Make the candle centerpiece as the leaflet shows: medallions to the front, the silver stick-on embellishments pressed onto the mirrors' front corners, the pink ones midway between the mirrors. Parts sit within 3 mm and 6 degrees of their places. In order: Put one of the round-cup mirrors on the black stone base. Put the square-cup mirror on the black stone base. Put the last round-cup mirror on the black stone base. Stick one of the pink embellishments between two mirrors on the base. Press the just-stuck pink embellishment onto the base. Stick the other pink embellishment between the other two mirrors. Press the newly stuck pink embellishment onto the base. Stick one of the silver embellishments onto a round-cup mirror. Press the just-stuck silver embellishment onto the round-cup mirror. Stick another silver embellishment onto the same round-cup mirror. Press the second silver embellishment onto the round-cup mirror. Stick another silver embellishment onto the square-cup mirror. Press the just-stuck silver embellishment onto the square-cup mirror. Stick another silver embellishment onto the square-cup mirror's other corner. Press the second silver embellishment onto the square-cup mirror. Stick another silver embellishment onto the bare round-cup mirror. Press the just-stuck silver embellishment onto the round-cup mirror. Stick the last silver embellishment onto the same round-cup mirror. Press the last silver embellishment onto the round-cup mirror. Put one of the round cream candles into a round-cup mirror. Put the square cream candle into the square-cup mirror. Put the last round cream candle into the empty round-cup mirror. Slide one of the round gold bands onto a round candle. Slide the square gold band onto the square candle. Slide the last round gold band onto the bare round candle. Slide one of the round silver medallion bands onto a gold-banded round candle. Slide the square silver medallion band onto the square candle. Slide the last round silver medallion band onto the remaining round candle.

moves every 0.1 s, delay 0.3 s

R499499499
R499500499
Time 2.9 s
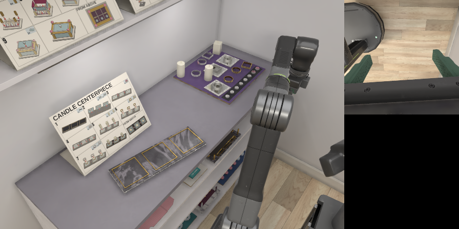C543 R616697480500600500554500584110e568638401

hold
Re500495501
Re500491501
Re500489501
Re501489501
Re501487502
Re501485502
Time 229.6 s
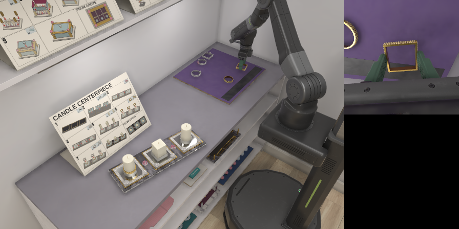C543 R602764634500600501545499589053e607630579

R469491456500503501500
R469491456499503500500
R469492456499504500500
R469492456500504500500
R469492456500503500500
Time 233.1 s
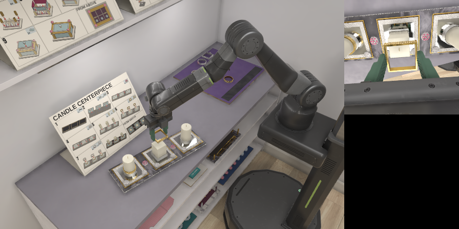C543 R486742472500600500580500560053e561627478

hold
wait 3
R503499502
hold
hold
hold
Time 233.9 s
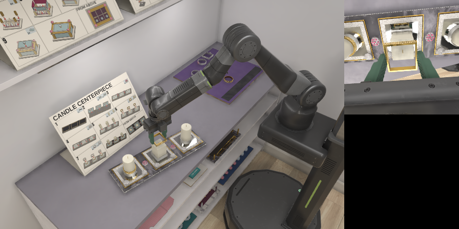C543 R485745471500600500580500560053e559630477

R501505499
R502512499
R502513500
R501510500
R501506500
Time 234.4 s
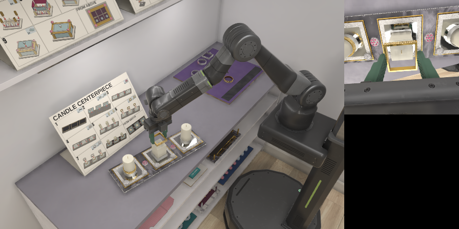C543 R486746472500600500580501560053e559630477

R501504500
R502504500
R501505501
R502504500
hold
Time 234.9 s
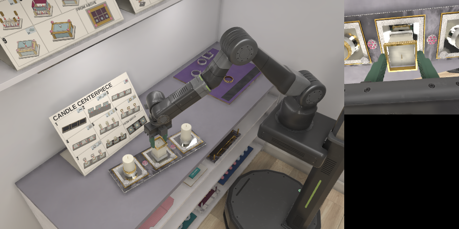C543 R486752472500600500580500560053e557633476

hold
hold
R501504500
R501511500
R501516500
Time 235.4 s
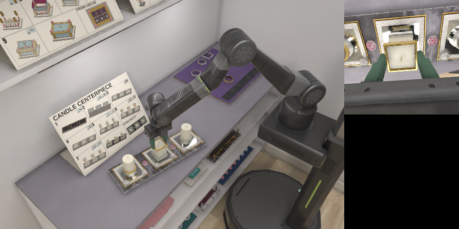C543 R486753472500600500580501560053e556634476

R501518500500499500500
R501518500
R501515500500500500500
R502511500
R502507501
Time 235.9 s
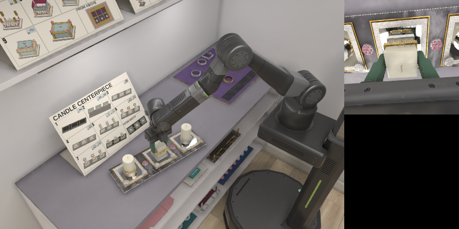C543 R486762472500600500579500561053e553639475

hold
R501500500
hold
hold
R501500500500500500513
hold
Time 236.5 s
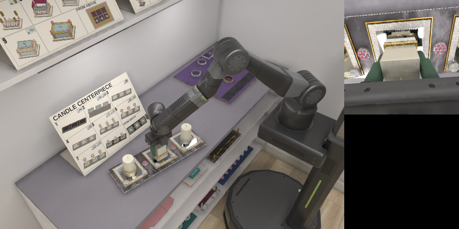C543 R486766472500600500579500561053e551641474

hold
hold
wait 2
R501492500
R501482500
R502469501
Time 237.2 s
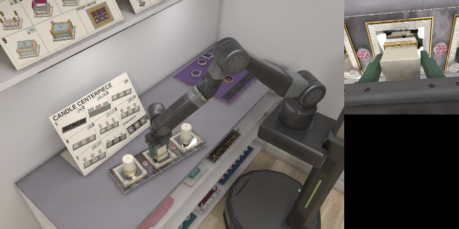C543 R486766472500600500579500561066e551641474

R502458501
R506453507
R513456518
R521467529
R527482538
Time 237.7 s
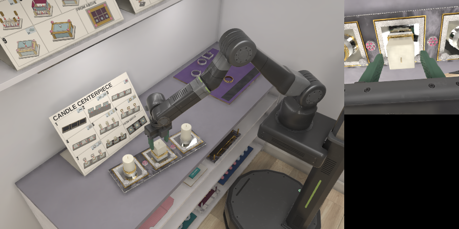C543 R487749473500600500579500561066e559631477

R530494543
R531501545
R531505544
R531507544
R531507544
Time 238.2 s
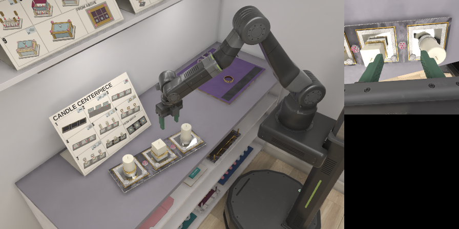C543 R500740494499600500579501561066e568618489

R531507544
R531507544
R531507544
R531506544
R531507545
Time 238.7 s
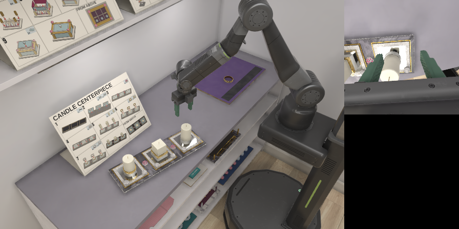C543 R517744518500600500579501561066e573613502

R531507545
R531507544
R531507543
R531507544
R531507544
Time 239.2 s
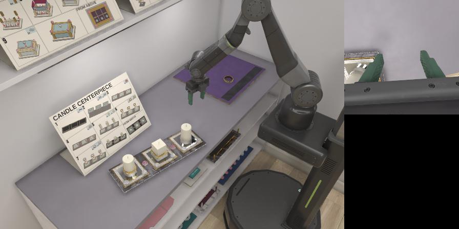C543 R533748543499600499579501561066e576612517

R531507544
R530507544501501500500
R530507544
R531507543
R531507543
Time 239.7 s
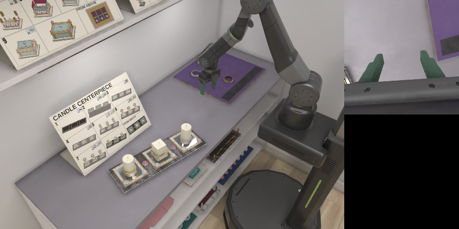C543 R550753568499600500580501560066e580614534

R531507544
R530507544
R530507543
R530507543
R530509542
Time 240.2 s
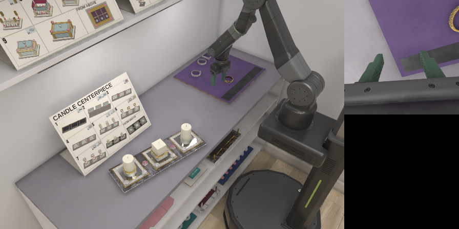C543 R565757590499600500580501560066e585617548

R528510540
R523511532
R515512520
R507510510
hold
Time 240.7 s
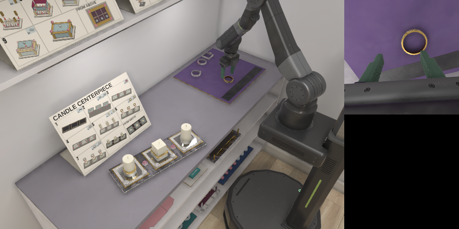C543 R582763615499600500580501560066e595626568

hold
R500499498
hold
hold
hold
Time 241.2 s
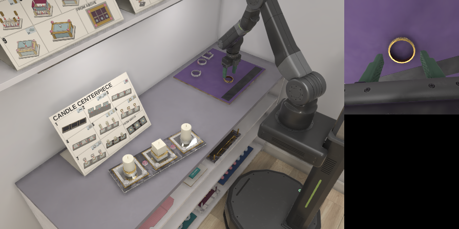C543 R583766618500600500580500560066e595628570

R499500498
R499500497
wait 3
R501505500
R502511500
R502514500
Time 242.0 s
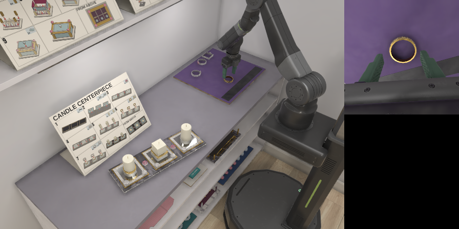C543 R583766618500600500580500560066e595628570

R501513500
R500510499
R500506499
hold
hold
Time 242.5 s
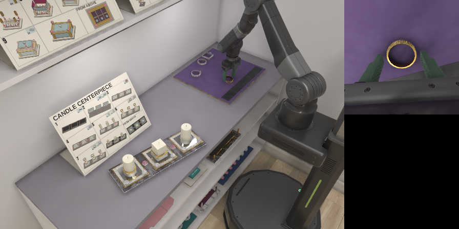C543 R583772618500600500580500560066e593632573

hold
R500499499500500500478
hold
hold
hold
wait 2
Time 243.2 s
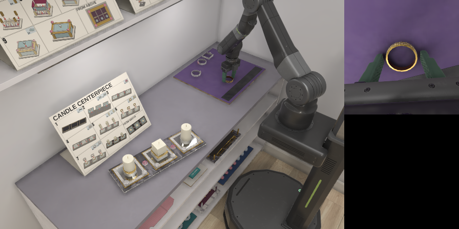C543 R583773618500600500580500560058e593633574

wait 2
R500494497
R498486494
R492481485
R484482471
R478484460
R476486455
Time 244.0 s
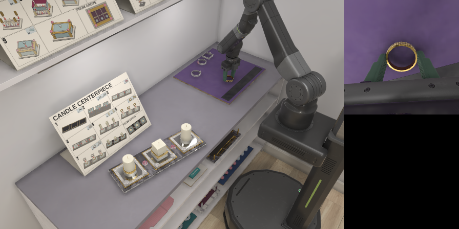C543 R583769616499600500580500560054e593629570

R476487454
R476488454
R476489455
R476489455
R476488454
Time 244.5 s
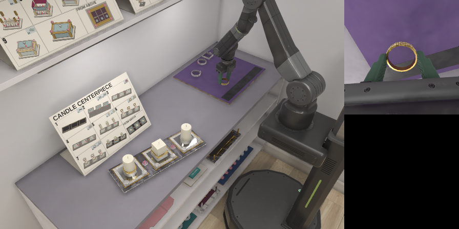C543 R570762594500600500580500560054e586620553

R475488454
R475489455
R476489455
R476488455
R476488455
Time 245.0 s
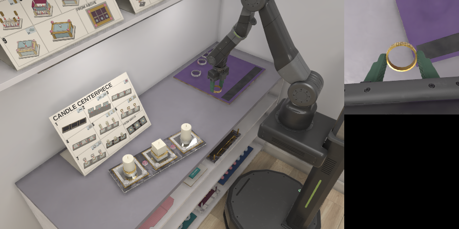C543 R558756571500600501580500560054e581614537

R476489455
R476489455
R476488455
R476488455
R476488456
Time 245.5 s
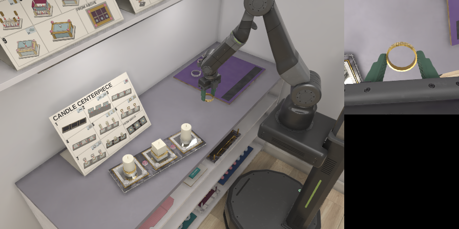C543 R544750546500600501580500560054e579610519

R476489456
R475489455
R476489455
R477490457
R478492459
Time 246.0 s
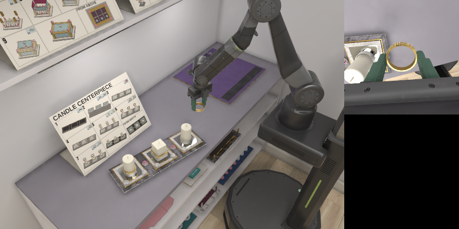C543 R529743518500600501580500560054e579608500

R482497466
R488504478
R495506489
hold
hold
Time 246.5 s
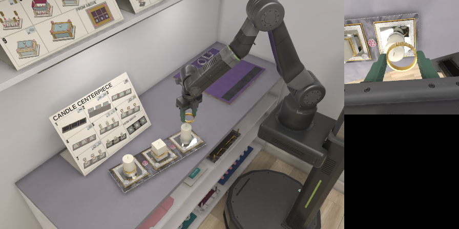C543 R517740497500600501580500560054e576611490

R501499501
hold
hold
hold
R502499501
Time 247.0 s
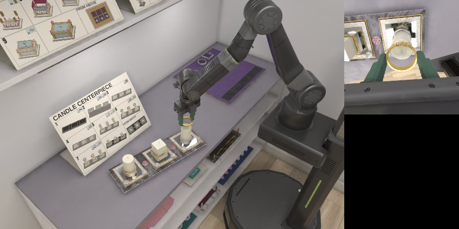C543 R516742495500600500580500560054e576611489

R502499502
hold
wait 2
R501506500
R501513500
R501513500
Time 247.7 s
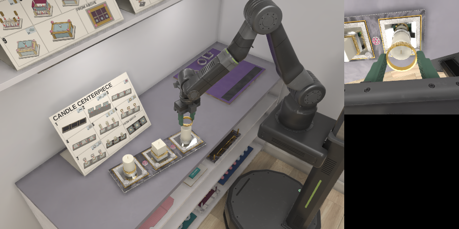C543 R516741495500600500580500560054e576611489

R501510500
R501507500
R501505500
R502504500
R502504500
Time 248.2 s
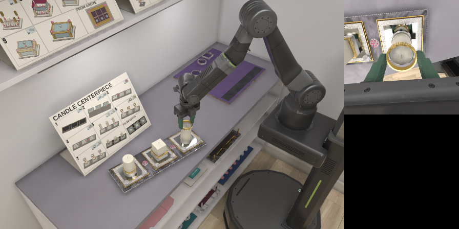C543 R516748495500600500580500560054e572615489

R501503500
hold
hold
hold
R501506501
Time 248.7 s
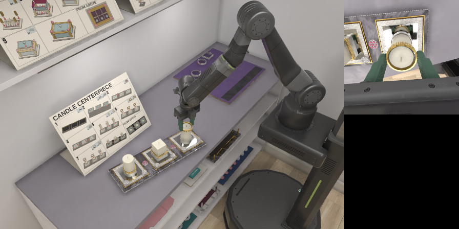C543 R516750495500600500580500560054e570616488

R501514501
R501521500
R501524500
R501524500
R501520500
R501514500500500500500
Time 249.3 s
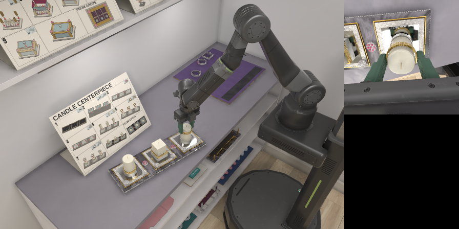C543 R516756495500600500580500560054e567619488

R502508500
R502503500
R501501501
hold
hold
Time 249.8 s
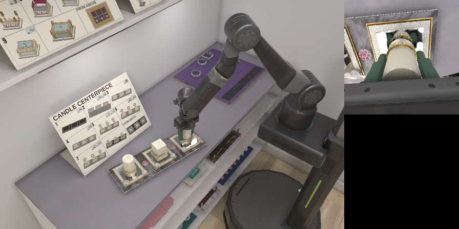C543 R516766495500600500580500560054e560626487

R501500500500501500512
hold
hold
hold
hold
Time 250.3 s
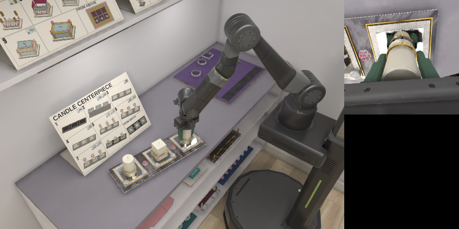C543 R516766495500600500580500560054e560626487

hold
R501498500
R501489500
R501477500
R502464501
R502454501
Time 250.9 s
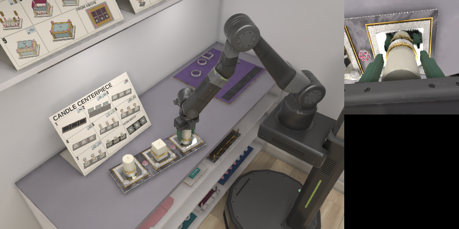C543 R516765495500600500580500559066e561625487

R502449505
R503451512
R505462527
R507475540
R508489549
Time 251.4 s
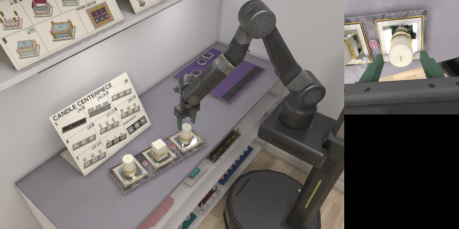C543 R517743497499600500580500559066e577611491

R508500552500499499500
R508507552500498499500
R508511551501496500500
R509512551501491501500
R509511551501487500500
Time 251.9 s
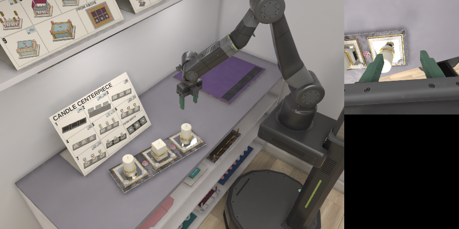C543 R520734518500600499580500560066e580607501

R508511552501485500500
R508511551500484500500
R509511550500483500500
R509511550501482500500
R509511550501482500500
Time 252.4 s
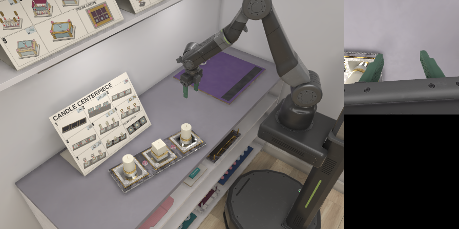C543 R524741550500600500565500576066e575613520

R508511549501482501500
R508511548501482501500
R508511547500482500500
R508510548500482500500
R507510549501482500500
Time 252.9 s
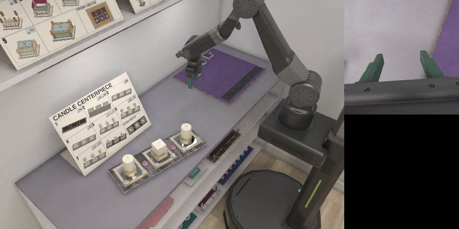C543 R528748578500600500535500594066e573621537

R508511549501482500500
R508512549501483500500
R508512550501483500500
R508512550500483500500
R508513548500485500500
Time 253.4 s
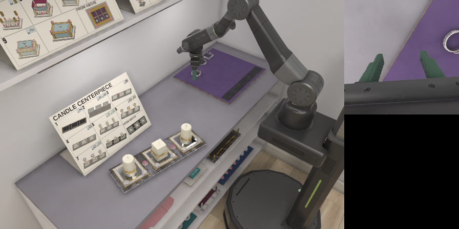C543 R532755605500600500501500600066e573632555

R507514543501488501500
R505514529501492501500
R503513516501495500500
R501507506
hold
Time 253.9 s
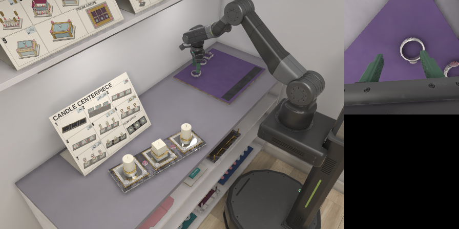C543 R535761629500600499475501597066e573645568

hold
hold
hold
hold
hold
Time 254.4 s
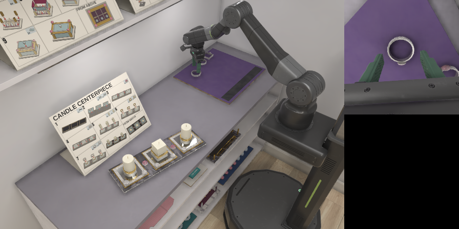C543 R536765634500600500471500596066e573649571

R500499498
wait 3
R501506499
R501512499500501500500
R500515499
R500514499
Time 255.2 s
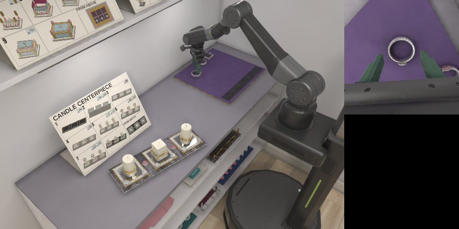C543 R535766633500600500471500596066e573650571

R501511499
R501506499
R501503499
hold
hold
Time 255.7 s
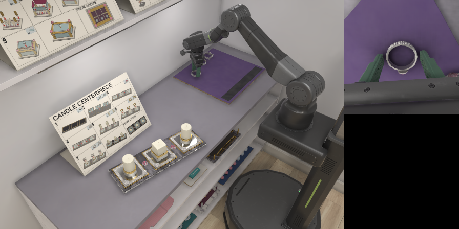C543 R536773633500600500472500596066e572654572

hold
R500499499500500500478
hold
hold
hold
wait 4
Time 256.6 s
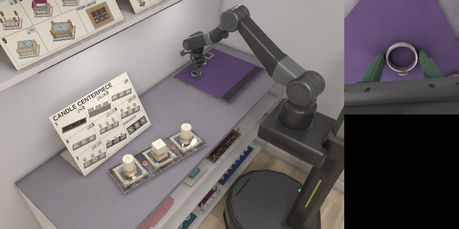C543 R535773633500600500472500596054e571654572

hold
R501498499
R500493498
R498486495
R493482483500502500500
R487484468500505500500
R482487457500507500500
R479489453500507500500
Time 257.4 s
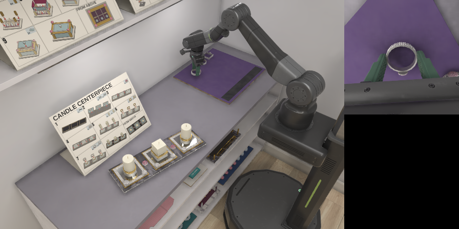C543 R535770632500600500472500596054e572652571

R479490452500508500500
R479491452500508500500
R479491452499508500500
R479491451499509500500
R480492451500509500500
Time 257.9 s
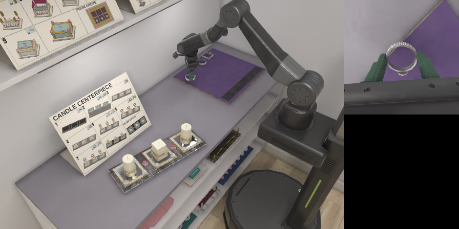C543 R523763605500600501487499599054e566639554

R480492452500509500500
R479492453499510500500
R479491452499510500500
R479491452500509501500
R479491452500509501500
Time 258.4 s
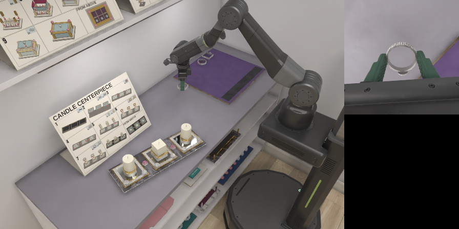C543 R511759578500600500505500600054e561633537

R480492452499510500500
R480492453499510500500
R480491453500510500500
R480491452500510500500
R479491452500510501500
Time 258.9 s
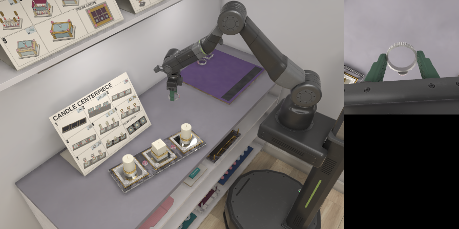C543 R499754551500600500524500597054e558630520

R480492453499510501500
R480492453499510500500
R480491453500510500500
R480491452500510500500
R480491452499510500500
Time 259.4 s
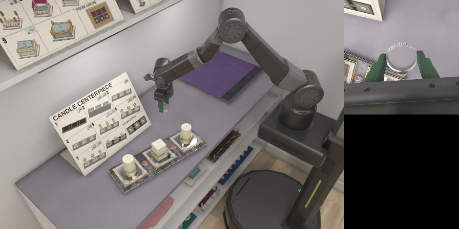C543 R488750524500600500543500590054e555631505

R479492453499510501500
R480491453500510501500
R480491453500509500500
R480491453500509500500
R480492453499509500500
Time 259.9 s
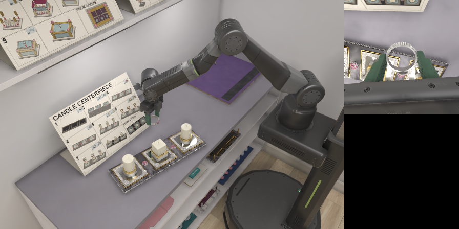C543 R476746498500600500560500580054e552635490

R480491453499508501500
R480492453500508501500
R480492452500508500500
R480493453500508500500
R481495455499507501500
